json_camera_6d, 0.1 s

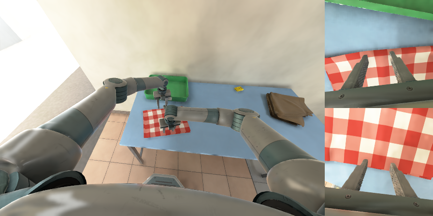R 44 165 801, -2 54 84, 98 -16 12, 57. L 0 -12 938, 1 66 75, 98 -16 12, 55. Base. Head 5 52. Camera 779, 0 -61 -79
{"right": {"position": [0.044, 0.165, 0.801], "rotation": [-0.197, -0.828, 0.525, 0.980, -0.157, 0.121], "gripper": 0.057}, "left": {"position": [0.000, -0.012, 0.938], "rotation": [-0.198, -0.736, 0.647, 0.980, -0.158, 0.120], "gripper": 0.055}, "base": [0.000, 0.000, 0.000], "head": [0.089, 0.909]}

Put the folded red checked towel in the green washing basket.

{"right": {"position": [0.043, 0.176, 0.815], "rotation": [-0.172, -0.827, 0.536, 0.985, -0.135, 0.107], "gripper": 0.057}, "left": {"position": [0.004, 0.003, 0.950], "rotation": [-0.181, -0.743, 0.644, 0.983, -0.145, 0.109], "gripper": 0.055}, "base": [0.000, 0.000, 0.000], "head": [0.089, 0.909]}
